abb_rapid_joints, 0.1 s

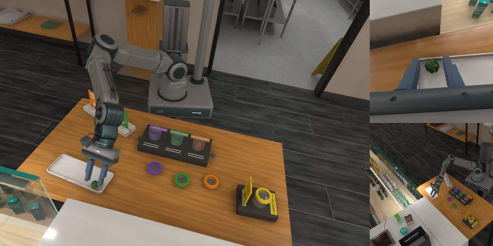R joints 67 64 79 91 -93 55 -126, 688 -274 44, 54 -24 -81, -40 -92 0, 37. Torso joints 401. Camera 1151 -70 748, -72 11 -68, 5 99 10
MoveAbsJ [67.0,63.8,78.8,91.1,-92.7,55.0,-125.7], vmax, fine, tool0;
g_MoveTo 37.4;
Set_torso [401.3];

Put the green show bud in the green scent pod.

MoveAbsJ [66.8,65.1,78.7,91.1,-94.3,55.1,-125.1], vmax, fine, tool0;
g_MoveTo 34.4;
Set_torso [402.1];
